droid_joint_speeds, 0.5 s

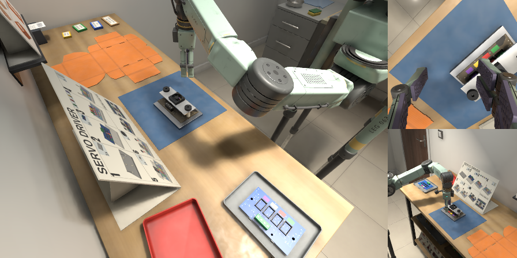R joints 6 106 76 95 72 102 116, 506 -417 143, -1 0 -100, 65 76 0, 70. Torso joints 619. Base. Camera 870 101 564, -38 -50 -78, -80 60 1

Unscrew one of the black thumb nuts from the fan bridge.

[0.05, -0.06, 0.17, -0.43, 0.15, -0.04, 1.45, 0.70, -0.001, 0.000, 0.000, 0.000]
